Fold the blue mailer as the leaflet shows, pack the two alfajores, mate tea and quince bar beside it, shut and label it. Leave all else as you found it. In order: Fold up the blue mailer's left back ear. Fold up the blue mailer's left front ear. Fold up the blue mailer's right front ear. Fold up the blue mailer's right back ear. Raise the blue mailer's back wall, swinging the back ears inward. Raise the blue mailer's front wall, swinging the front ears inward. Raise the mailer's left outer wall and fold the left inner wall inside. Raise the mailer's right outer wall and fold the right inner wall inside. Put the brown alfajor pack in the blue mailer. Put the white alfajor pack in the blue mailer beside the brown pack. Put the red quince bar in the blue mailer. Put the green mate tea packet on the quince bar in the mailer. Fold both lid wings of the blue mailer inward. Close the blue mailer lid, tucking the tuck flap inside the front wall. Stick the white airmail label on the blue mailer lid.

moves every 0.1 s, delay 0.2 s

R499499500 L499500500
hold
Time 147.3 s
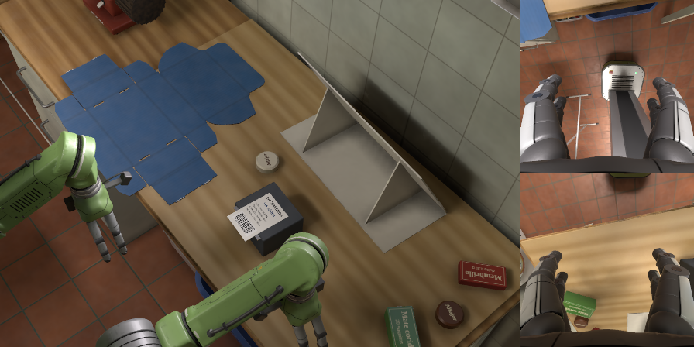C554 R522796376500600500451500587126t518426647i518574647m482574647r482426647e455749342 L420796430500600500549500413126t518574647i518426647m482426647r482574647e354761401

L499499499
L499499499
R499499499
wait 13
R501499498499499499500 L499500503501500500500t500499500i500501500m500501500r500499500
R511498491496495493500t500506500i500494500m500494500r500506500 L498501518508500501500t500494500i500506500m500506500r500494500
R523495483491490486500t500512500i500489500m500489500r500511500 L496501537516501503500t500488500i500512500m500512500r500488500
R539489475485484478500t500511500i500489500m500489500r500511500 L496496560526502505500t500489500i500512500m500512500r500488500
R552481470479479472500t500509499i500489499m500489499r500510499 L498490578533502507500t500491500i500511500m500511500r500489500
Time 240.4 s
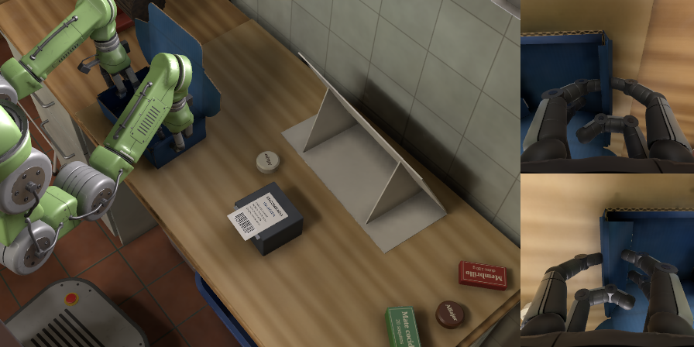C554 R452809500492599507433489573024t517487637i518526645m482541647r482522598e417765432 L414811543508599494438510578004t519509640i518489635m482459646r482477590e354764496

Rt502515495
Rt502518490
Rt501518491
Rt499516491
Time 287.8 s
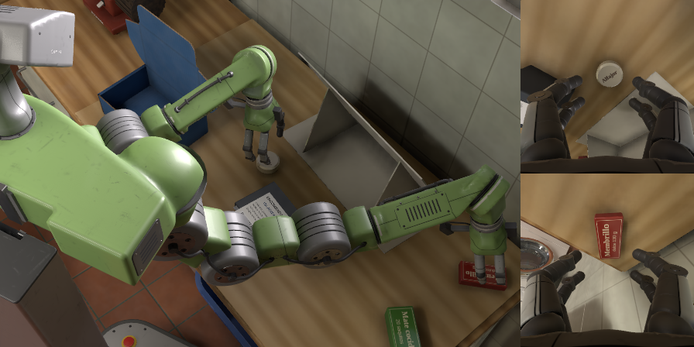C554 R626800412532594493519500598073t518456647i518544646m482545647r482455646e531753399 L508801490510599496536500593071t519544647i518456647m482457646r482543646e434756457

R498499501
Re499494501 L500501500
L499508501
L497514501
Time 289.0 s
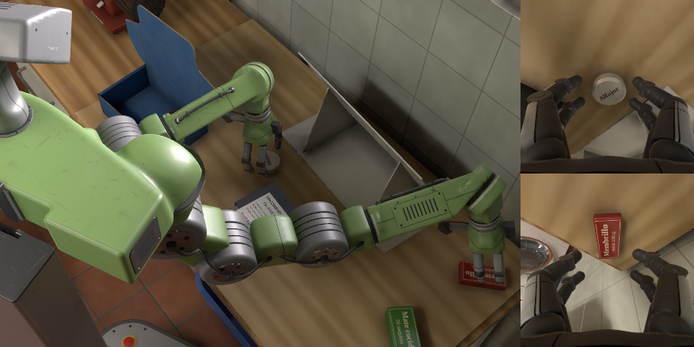C554 R626800413534594493519500598073t518456647i518544646m482545647r482455646e530753400 L507816491510599496536500593071t519544647i518456647m482457646r482543646e433761457

L498500500
hold
Lt500497500i500503500m500503500r500497500
Lt500495500i500505500m500505500r500495500
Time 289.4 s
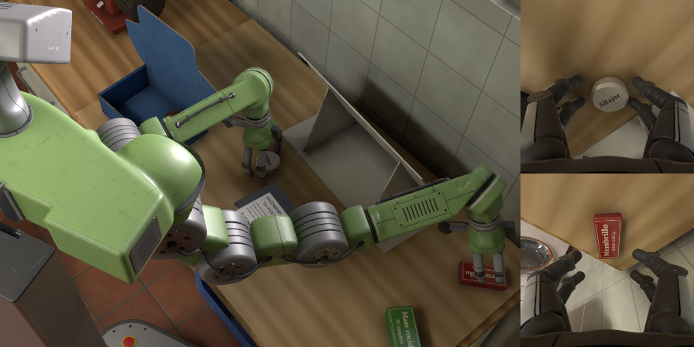C554 R626800413534594493519500598073t518456647i518544646m482545647r482455646e530753400 L507819491510599496536500593071t519544647i518456647m482457646r482543646e432763457

Lt500495500m500505500r500495500
Lt500495500i500505500m500505500r500495500
Lt500495500i500505500m500505500r500495500
Lt500495500i500505500m500505500r500495500
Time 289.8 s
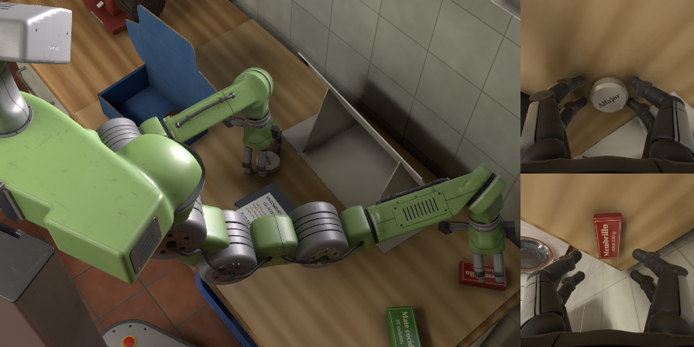C554 R626800413534594493519500598073t518456647i518544646m482545647r482455646e530753400 L507819491510599496536500593063t519539647i518460647m482461646r482539646e432763457

Lt500495500i500505500m500505500r500495500
Lt500495500i500505500m500505500r500495500
Lt500495500i500505500m500505500r500495500
Lt500494500i500505500m500499500r500501500
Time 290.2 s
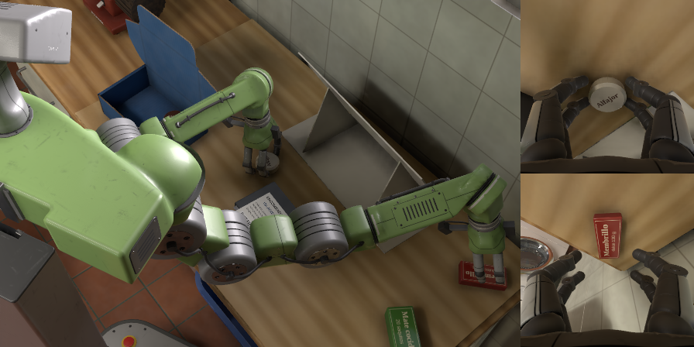C554 R626800413534594493519500598073t518456647i518544646m482545647r482455646e530753400 L507819491510599496536500593051t519533647i518466647m482466646r482534646e432763457

Lt500494500i500505500m500499500r500501500
Lt500494500i500505500
Lt500494500i500505500
Lt500499500i500505500
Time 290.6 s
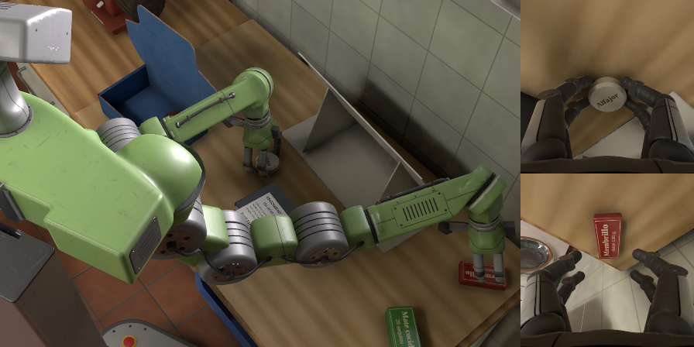C554 R626800413534594493519500598073t518456647i518544646m482545647r482455646e530753400 L507819491510599496536500593038t519526647i518471647m482466647r482535647e432763457

Li500505500
Lt500496499i500504499m500504500r500496500
Lt500492498i500508498m500509499r500491499
Lt500488496i500512495m500514497r500485497
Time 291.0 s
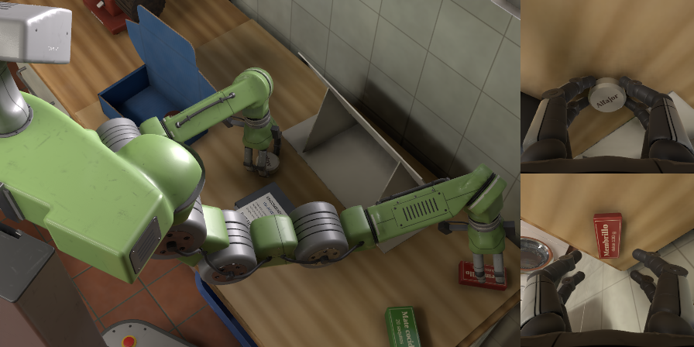C554 R626800413534594493519500598073t518456647i518544646m482545647r482455646e530753400 L507819491510599496536500593032t519524647i518476647m482465647r482535647e432763457

Lt500491497i500511496m500512497r500488497
Lt500494498i500508497m500510498r500492498
Li500508498
hold
